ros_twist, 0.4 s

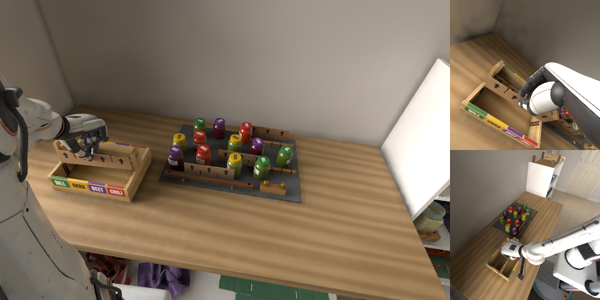R 537 240 134, 8 -6 -100, 100 0 8, 0, tips 21 58 176, 33 75 177, 12 75 178, -14 61 80, -31 60 72. Base. Camera -43 -206 743, 74 2 -67, 9 -99 7

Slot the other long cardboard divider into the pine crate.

twist: {linear: {x: 0.004, y: 0.001, z: -0.025}, angular: {x: -0.06, y: 0.00, z: -0.10}}
gripper: {position: 0.000}
thumb: {thumb_x: 0.000, thumb_y: 0.000, thumb_z: 0.000}
index: {index_x: 0.000, index_y: 0.000, index_z: 0.000}
middle: {middle_x: 0.000, middle_y: 0.000, middle_z: 0.000}
ring: {ring_x: 0.000, ring_y: 0.000, ring_z: 0.000}
little: {little_x: 0.000, little_y: 0.000, little_z: 0.000}
cmd_vel: {linear: {x: 0.000, y: 0.000}, angular: {z: 0.000}}
